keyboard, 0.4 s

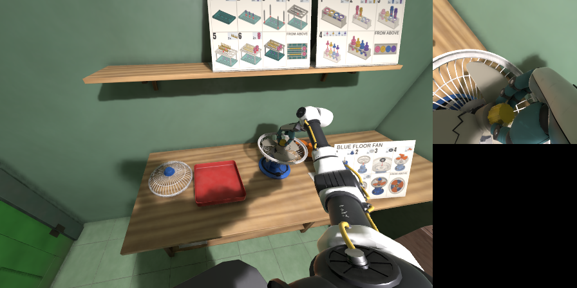R 366 493 619, 0 100 0, -49 0 87, 24, tips 16 27 124, 24 66 125, 6 66 125, -10 43 56, -22 42 51. Base. Camera 704, 0 63 77, 100 0 0

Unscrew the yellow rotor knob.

> a1 w1 q7 x14 thumb 1 -21 8 index 2 12 4 middle 0 9 4
